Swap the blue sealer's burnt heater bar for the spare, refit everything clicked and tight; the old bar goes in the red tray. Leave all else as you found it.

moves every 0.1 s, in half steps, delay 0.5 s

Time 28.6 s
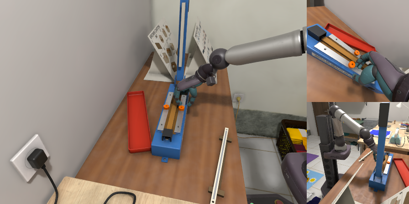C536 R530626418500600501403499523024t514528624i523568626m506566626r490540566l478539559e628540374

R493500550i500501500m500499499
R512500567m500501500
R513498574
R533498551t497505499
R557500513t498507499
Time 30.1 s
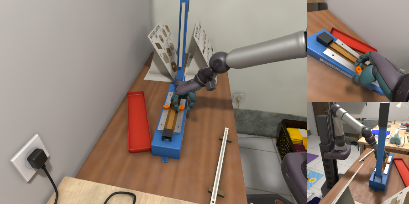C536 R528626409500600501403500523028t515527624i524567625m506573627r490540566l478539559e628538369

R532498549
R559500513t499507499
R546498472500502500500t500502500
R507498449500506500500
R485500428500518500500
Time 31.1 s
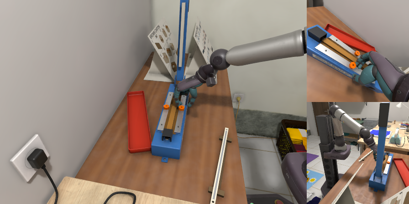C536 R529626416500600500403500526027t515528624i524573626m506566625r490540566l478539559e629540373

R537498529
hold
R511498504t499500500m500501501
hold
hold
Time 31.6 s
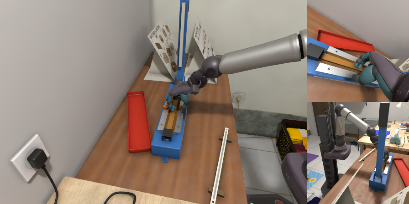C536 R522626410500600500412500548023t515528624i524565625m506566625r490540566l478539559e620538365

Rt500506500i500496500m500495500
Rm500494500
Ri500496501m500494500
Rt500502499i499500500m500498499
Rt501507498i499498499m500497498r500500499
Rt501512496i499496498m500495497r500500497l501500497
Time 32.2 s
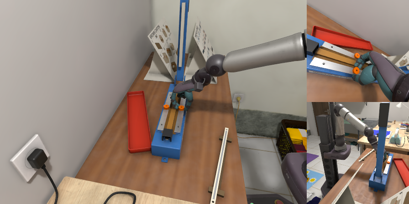C536 R526626413500600500413500549025t515527625i524566625m506567626r490540566l478539559e622537364

Rt501515496i499494498m499494497
Rt501513496r500500497
Rr500500497l501501498
Rm500494498l501501498
Rt500511497m500495498r500500497l500500498
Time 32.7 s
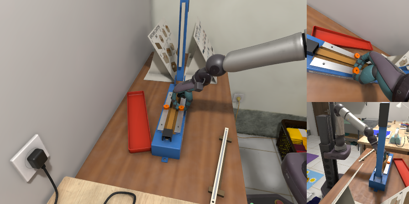C536 R526626413500600500413500549019t515530625i524564626m506563626r490540566l478539559e622537364

Rt500508498i500496499m501496499r500500497l500500498
Rl500500498
R502498500500492500500t500509498r500501497l500501498
R502496500500476500500l500501498
R502496500500462500500
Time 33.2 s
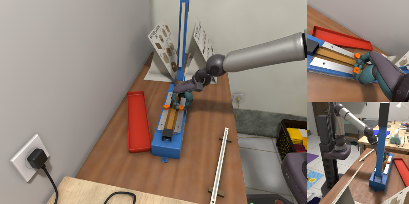C536 R526626413500600500413500549017t515532624i524564625m506563625r490540561l479540555e622537364

R502492500500454500500e526516556
R502492500500460500500r499501499l500501499e523516549
R502492500
hold
hold
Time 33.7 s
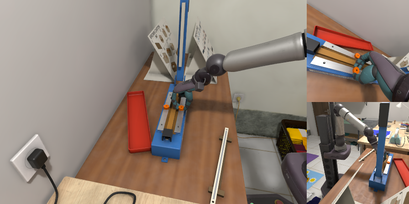C536 R526626413500600500411500545017t515531624i524563625m507563626r490541557l479541552e623538365

hold
hold
hold
hold
R500500498
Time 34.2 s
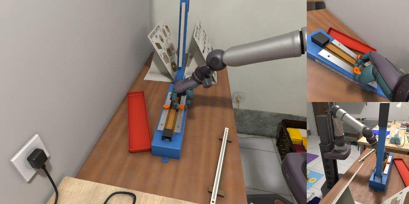C536 R526625413501600501403500523017t515531624i524563625m507563626r490542556l478542551e627540373

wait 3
R502494498
R502488500
R508472503
R516462511
R541462532
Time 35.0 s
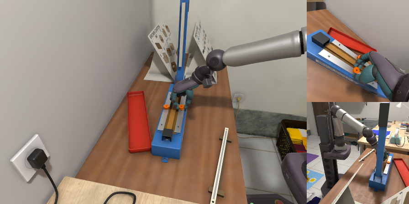C536 R526625413500600500403500523017t515531625i524563625m507563626r490542556l478542551e627540373

R565472555
R586490573
R595506581
R594524585
R590538586
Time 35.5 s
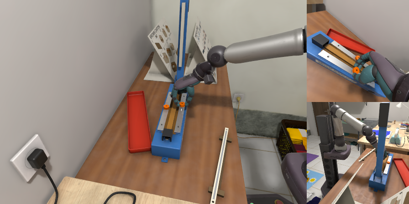C536 R527621414500600500403500523017t515531624i524563625m507563626r490542556l478542551e628539372

R582552584
R575564581
R560572572
R547576564
R531572551
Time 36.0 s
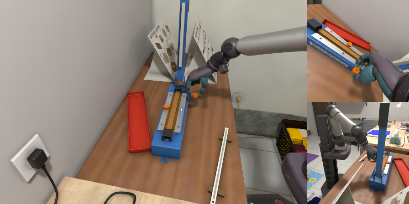C536 R545621429500600500403500523017t515531624i524563625m507563626r490542556l478542551e636539373

R520566536
R510554520
R505542507
R502524500
R500512498
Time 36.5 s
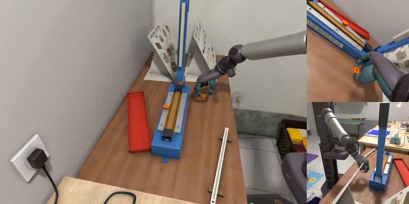C536 R558635445500600500403500523017t515531624i524563625m507563626r490542556l478542551e642545384

hold
Rt501510497m499494498r500501500
Rt501512497i499495499
Rt502513496i499494498m499493497
R500500498t501506498i499497499m500497499
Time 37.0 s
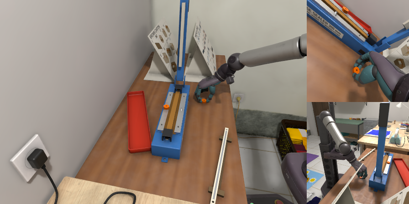C536 R560644449500600500403500523017t515531624i524563625m507563626r490542556l478542551e642550392

R500498500t500499500i500501500m501500500r500499500
R500496498t500498500i500503500m501503500
Rt500496500i500505500m500505500
Rt500494500i500506500m500506500r500499502l500499501
Ri500504500r500498503l501497503
Rt500497500i500501500m500502500r500499506l500499504
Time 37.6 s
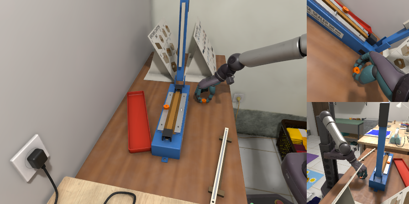C536 R560644449500600500403500523017t515531624i524563625m506563625r490543556l478542551e642550392

Rl500499503
R500494498i499500500r500500503l501499506
R499478496500504500500r500500502
R496456489500510500500r500500502
R486436475500522500500r500500502
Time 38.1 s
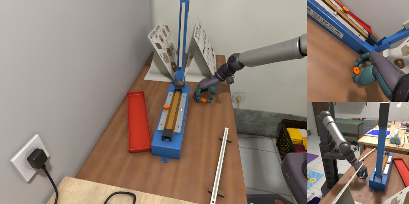C536 R560644449500600500403500523030t515525624i524570625m507569625r490541558l478541552e642550392

R475424461500534500500r500500502
R460426450500542500500r500500502
R447432445500546500500
R437440444500548500500
R429448444500548500500
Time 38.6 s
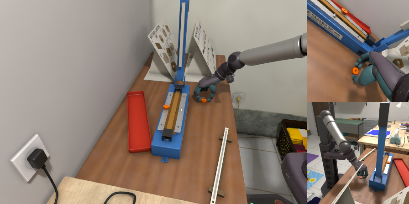C536 R559641449500600500403500525031t515524624i523569625m506570625r490540563l479539559e642548390

R423454445500550502500
R418462448502550502500
R414468449502550502500
R412476449502548500500
R409482451502548500500e439510491
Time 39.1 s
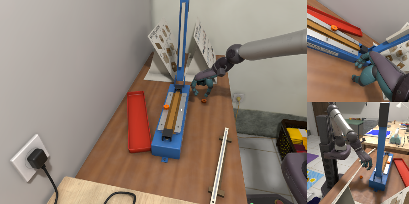C536 R551627439501600500414501551031t515524624i523569625m506570625r490540566l479539559e633539371

R409488451500550500500
R407496452500550502500
R409502455502548502500
R420518461502536502500
R437530468502524500500
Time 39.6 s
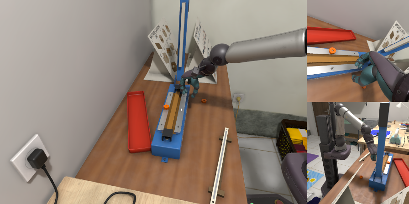C536 R534620429500600500437500577031t515524624i523569625m506570625r490540566l479539559e621537361

R463540481500512500500
R483540491
R496530497
hold
hold
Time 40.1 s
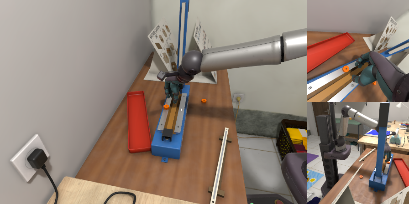C536 R515619419500600500465500594031t515524624i523569625m506570625r490540566l479539559e605541360

hold
hold
Rt500505500i501496500m500495500
hold
Rt500505500m500495500
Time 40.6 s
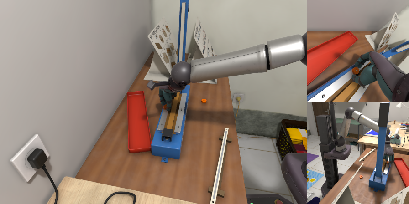C536 R510626417500600500471500596031t515524624i523569625m506570625r490540566l479539559e599544361

Rt500504500i500496500m500495500
Rt500504500m500499500
Rt500504500i500496500
Rt500499500i500496500
Rt500502499i499500500m500498499
Rt501513496i499496498m499492497r500500499l500501499
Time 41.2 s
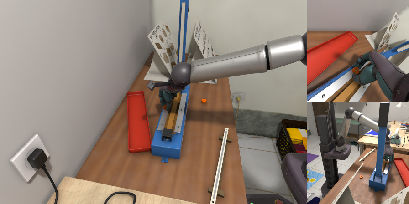C536 R510627417500600500470500596022t515529624i524566625m506565626r490540566l479539559e599544361

Rt502524492i498491497m499488495r500500497l500500498
Rt503528490i498488496m499486495l501500497
Ri498488496m500486494r500500497l501500497
Rt502526489i498488496r500500497
Rt502527489i498487496m500485494l500500498
Rm499485493r500500497l500500498
Rt503528488i498487495l500500498
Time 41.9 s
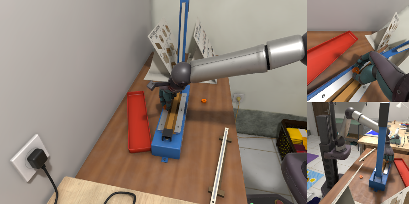C536 R510627417500600500470500596016t515532624i524562625m506564625r490540565l479539558e599544361

Rr500501497l500501498
Rt503529487m499485493l500501498
hold
Rr500501498l500501499
R502498500500482500500
R502498502500450500500
R502498502500420500500t502528488r499501499l500501499
R502498500500402502500
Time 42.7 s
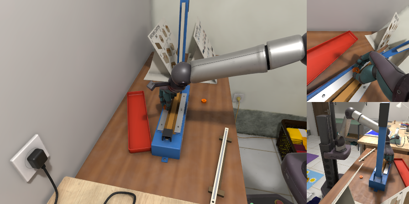C536 R510627417500600500470500596015t516533624i524562625m505563625r490541558l479540552e599544361

R500500500500396502500e566502581
R500500500500394502500
R500500500500394500500
R500498500498392502500
R500498500498410502500
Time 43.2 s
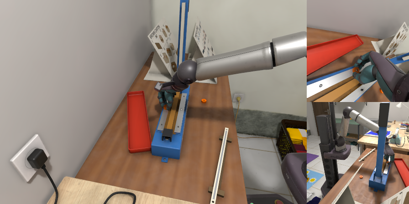C536 R510627417501600500444501583014t516533624i524561625m505563625r490542556l478541551e603543363

R500498500497442504500
hold
R498498500t501529487m501486494r500501500
hold
hold
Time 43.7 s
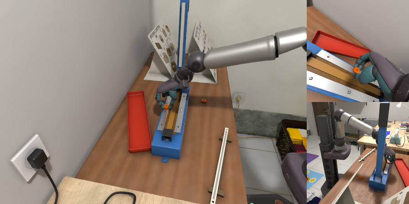C536 R510627417502600500403502523014t516533624i524561624m505563625r490542556l478542551e615547383

R500496500t500523492i498490497m500490496
Rt500508498i499497499m499496499
Rt500499500i500501500m499501500
R498496500t500497500i500503500m499503500
Ri500503500
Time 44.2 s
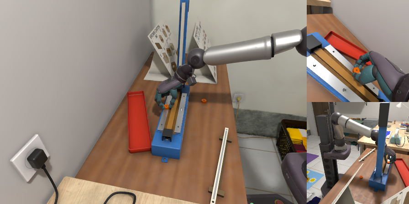C536 R510627417500600500400500505015t516532624i524561624m506563625r490543556l478542551e619552392

R497498504500504500500
R489498526500516500500i500500499
R485498548500528500500i500499500
R519498540500530500500t499502499
R555498512500524502500
R546498474t499500499i500501500r500499502l500499501
R509498449t499499500i500502500m501500500r500500504l501498505
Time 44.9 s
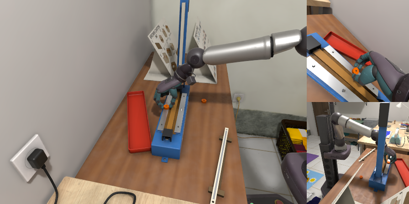C536 R510626417500600500400500505023t516527625i524564625m505566625r490543556l478542551e619552392

R491500427500502498500r500499504
R490502413r500500503
R471502438i500492499r500500502e479496484
R447502476r500500502l500500502
R460502521i500499500m500492498l500500501
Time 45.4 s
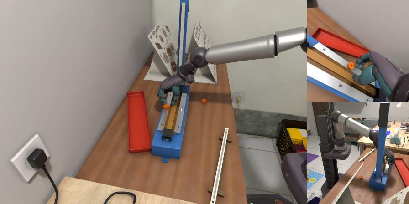C536 R514626422499600500402500522023t516528624i524566625m505566625r490543556l478542551e620548388

R495500550i500501500m500498499r500500502l500500502
R512498567m500500499
R513496574m500501500r500500502
R533498553t494502500r500499501l501500501
R558500519t493508499r500499501
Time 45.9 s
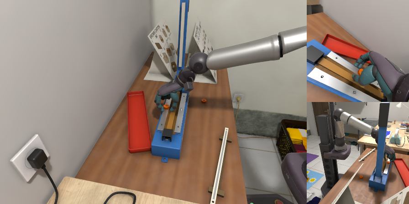C536 R509626411500600500403500523024t515527624i524565625m506567626r490542561l478540556e616546383

R544498473t498504500r500499501
R510496447t500501500l500500501
R491498429r500499501
R491500415i501496500
R472500442500498500500i501492499
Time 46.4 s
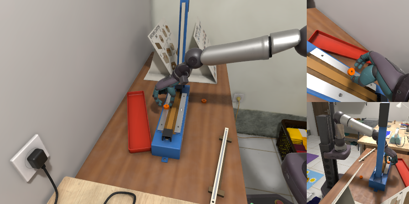C536 R509626423501600500403501523027t516524625i524566625m506566625r490542564l478540558e616550389

R446502474
R460502521i500499500m500492498
R493500550i500501500m500498500e493522535
R512498567e507524540
R513498574m500501500
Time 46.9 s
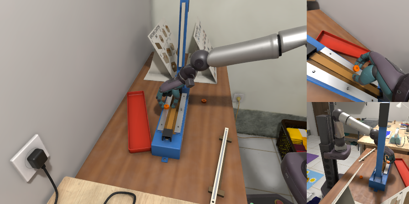C536 R512626415500600500403500524029t514527624i524570626m505573627r490540565l478540559e619546383

R535498555m500501500
R559500521t492508498
R544498473t498504499
R510496447t500501500
R491498429
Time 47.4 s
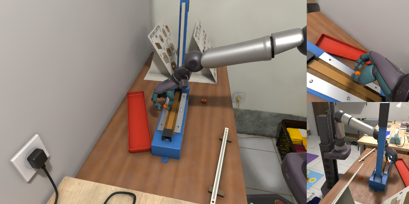C536 R507626416500600499403500522025t521526625i524566625m506566625r490540566l478540559e615549386

R491500415
R472500442t501500500i500492499
R446502476m501492498
R459500523i499499500m501492498
R493500550i500501500m500498500
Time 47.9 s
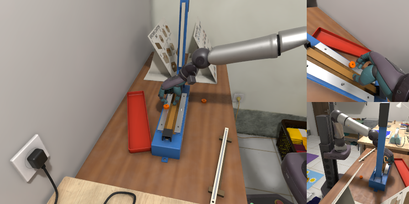C536 R514626421500600500403500524026t514528624i523570626m506566625r490540566l478540559e620548386

R512498567
R513498572m500501500
R535498555t493501500m500501500e526508525
R559500521t491508499e548488503
R545498476
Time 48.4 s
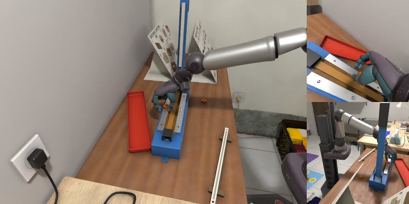C536 R506626412500600500403500523023t515528624i524565625m506566625r490540566l478540559e614548384

R510496447t500501499
R491498429t501500500
R491500415
R470500442i500492499
R446500476i500495499m501492498
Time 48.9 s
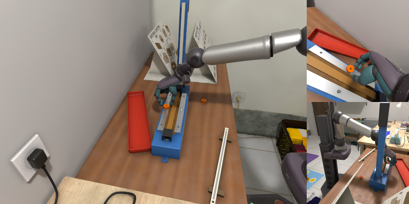C536 R512627423500600500403500523025t515526625i524566625m506566625r490540566l478540559e618550389

R460500521i500499500m500491498
R495500550m500498500
R512498567
R513498574t499500500
R533498555t494502499m500501500
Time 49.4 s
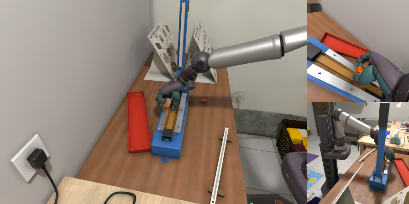C536 R512626412500600500403500523028t514527624i524567625m506573627r490540566l478540559e619545382

R560500519t493508498
R546498474t498504499
R510496447t500501500e511482476
R491498429
R489500415
